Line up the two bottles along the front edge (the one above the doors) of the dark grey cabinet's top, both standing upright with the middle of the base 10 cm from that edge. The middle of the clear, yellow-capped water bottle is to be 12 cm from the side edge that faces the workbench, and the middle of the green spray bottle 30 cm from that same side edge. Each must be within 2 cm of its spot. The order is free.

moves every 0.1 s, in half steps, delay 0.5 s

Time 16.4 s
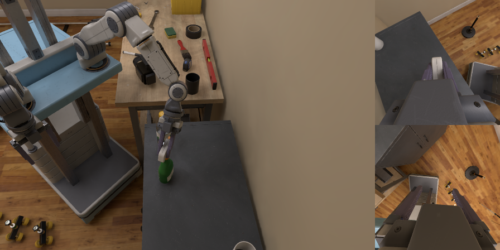C551 R388683359500600500437500422080e347579405 L484705374481582446406500534024e449610445

L502486508
L506472518
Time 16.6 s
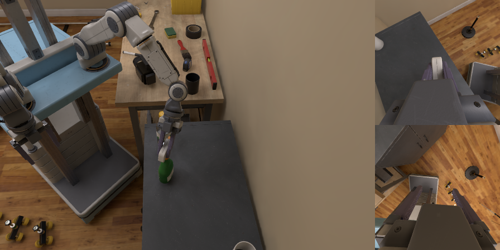C551 R388683359500600500437500422080e347579405 L484705374481582446406500534024e449610445

L512448534
L514426546
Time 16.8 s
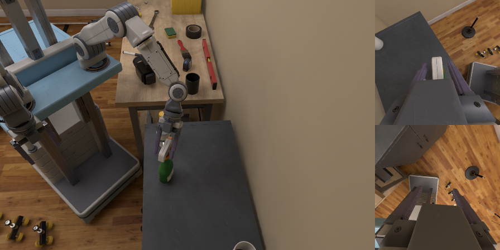C551 R388683359500600500437500422080e347579405 L484706374480582446406500534064e449610445

L519412556
L521406560
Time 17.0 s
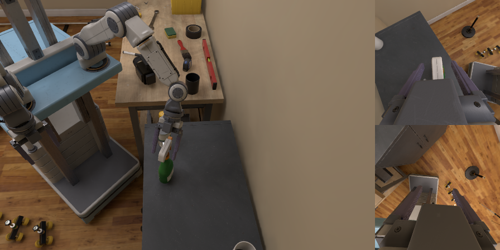C551 R388683359500600500437500422080e347579405 L484705374480582446406500534080e449610445

L523408562
L523412560
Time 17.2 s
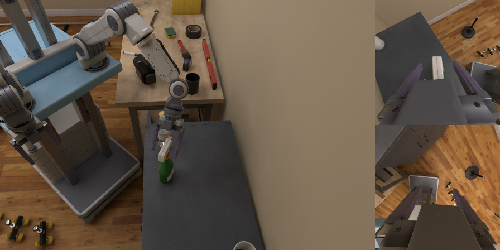C551 R388683359500600500437500422080e347579405 L484702376480582446406500534080e449609446

L518426550
L512446538
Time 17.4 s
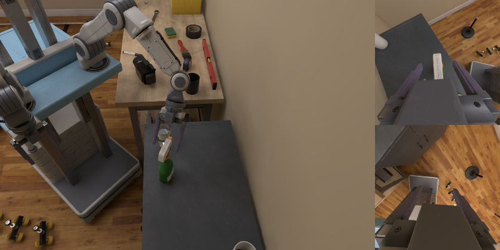C551 R388683359500600500437500422080e347579405 L486696380481582446406500534080e448605449

L506468522
hold
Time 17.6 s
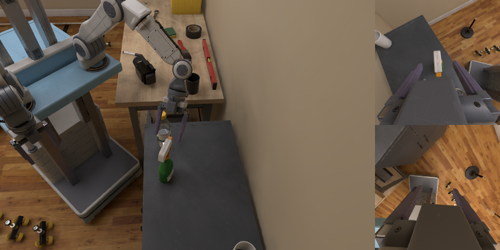C551 R388683359500600500437500422080e347579405 L488687386481582446406500534080e446601454

hold
L500500500
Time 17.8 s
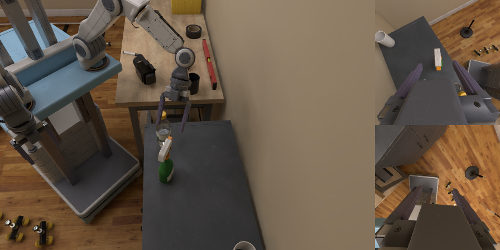C551 R388683359500600500437500422080e347579405 L490680391481582446406500534080e444598458

hold
hold
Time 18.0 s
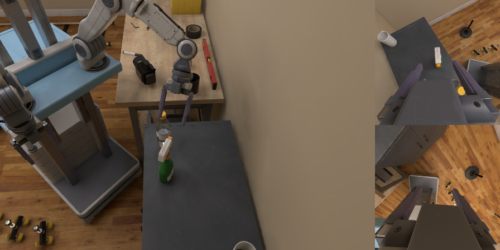C551 R388683359500600500437500422080e347579405 L491675394481582446406500534080e443596460

hold
hold
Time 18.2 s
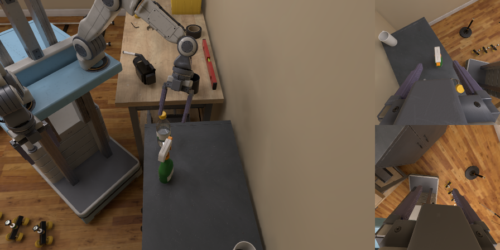C551 R388683359500600500437500422080e347579405 L491674395481582446406500534080e443596461

hold
hold
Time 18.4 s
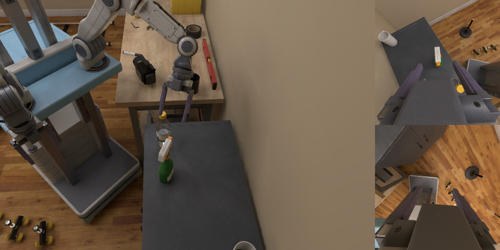C551 R388683359500600500437500422080e347579405 L491674395481582446406500534080e443596461

hold
hold
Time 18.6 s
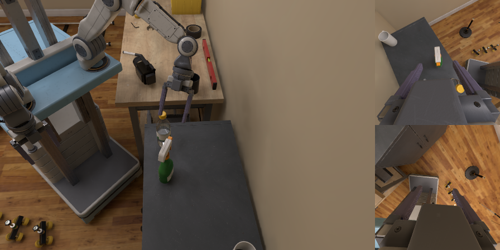C551 R388683359500600500437500422080e347579405 L491674395480582446406500534080e443596461

hold
hold
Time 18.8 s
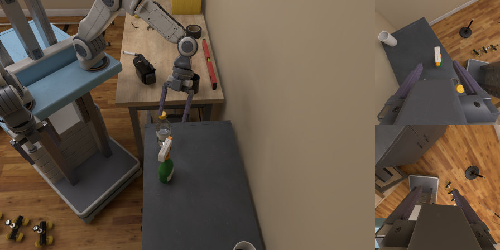C551 R388683359500600500437500422080e347579405 L491674395480582446406500534080e443596461

hold
hold
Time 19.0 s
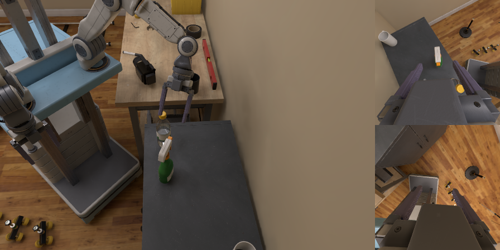C551 R388683359500600500437500422080e347579405 L491674395480582446406500534080e443596461

done
